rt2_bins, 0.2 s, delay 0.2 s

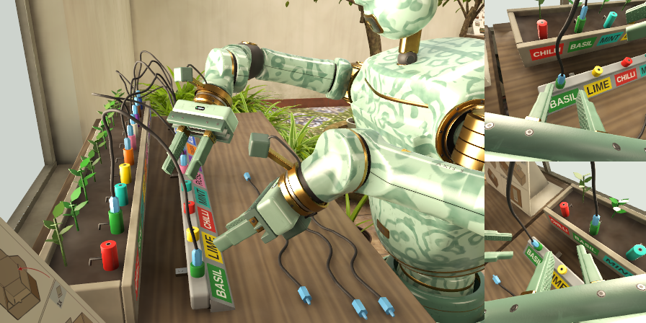R 633 131 159, 47 58 -67, 78 -62 1, 36. L 571 271 110, 65 -37 -66, -52 -85 -3, 36. Base. Camera 651 795 437, -17 -91 -37, -98 18 1

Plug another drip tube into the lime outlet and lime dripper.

0 112 126 139 104 137 136 171 119 127 140 151 142 117 171 128 128 128
